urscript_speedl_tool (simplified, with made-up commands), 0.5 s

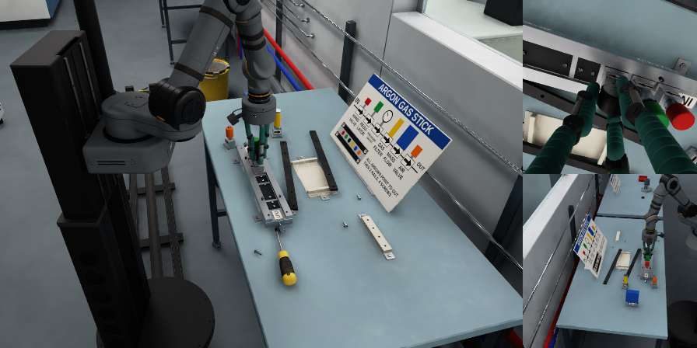R -8 760 1131, 0 100 -1, -97 0 26, 26. Base. Camera 846, 0 59 81, 100 0 0

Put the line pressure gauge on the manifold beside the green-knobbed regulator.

speedl(in_tool([0.000, 0.000, 0.002, 0.00, 0.00, 0.00]), a=5)
rq_move(178)
set_base([0.000, 0.000, 0.000])
